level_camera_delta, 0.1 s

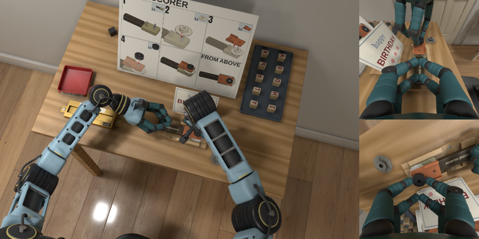R 72 1098 391, 8 99 11, -79 0 62, 23, tips 18 -19 132, 19 20 132, -19 7 127, -19 -7 127. L -44 1108 406, 85 47 -22, -26 0 -97, 0, tips 19 5 131, 19 -8 130, -19 -7 131, -19 6 130. Base. Camera 1964, 0 94 35, 100 0 0

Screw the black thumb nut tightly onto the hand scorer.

R501499500500504500507t500496500i500505500m500505500r500495500 L500503500500500501501t500498498i500504499m500505498r500497498 B500500500
